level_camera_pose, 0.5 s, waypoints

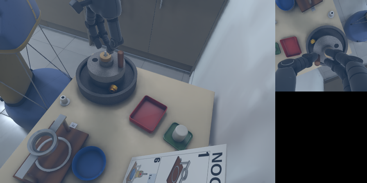R -69 353 440, -1 100 0, -65 0 76, 17, tips 0 -20 177, 15 19 178, -15 19 178. Camera 577, 6 80 60, 100 -8 0
R483588360499600500435500576017t500500500i500500500m500500500

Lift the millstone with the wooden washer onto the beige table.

R480593368499600501441499581060t500478500i500521500m500522500
